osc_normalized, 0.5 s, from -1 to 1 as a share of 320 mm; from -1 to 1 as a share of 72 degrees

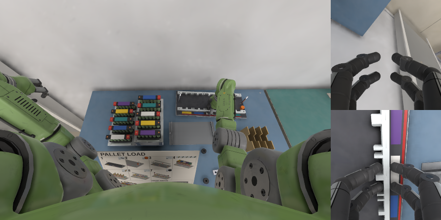R 512 -307 30, -2 0 -100, -100 4 2, 11, tips 18 -13 146, 18 15 146, -18 14 146, -18 -13 146. L 399 519 383, 38 32 -87, -65 76 0, 17, tips 18 16 146, 18 -17 147, -18 -17 146, -18 16 146. Base. Head 0 62. Camera 97 1 820, 47 0 -88, 0 -100 0

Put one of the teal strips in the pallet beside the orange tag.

[0.010, 0.026, 0.064, 0.000, 0.001, -0.049, 0.78, 0.000, -0.006, 0.002, 0.000, 0.002, 0.002, 0.000, 0.002, 0.002, 0.000, -0.006, 0.002, 0.000, 0.000, 0.000, 0.000, 0.000, 0.000, 0.73, 0.000, 0.000, 0.000, 0.000, 0.000, 0.000, 0.000, 0.000, 0.000, 0.000, 0.000, 0.000, 0.000, 0.000, 0.000, 0.000, 0.000]
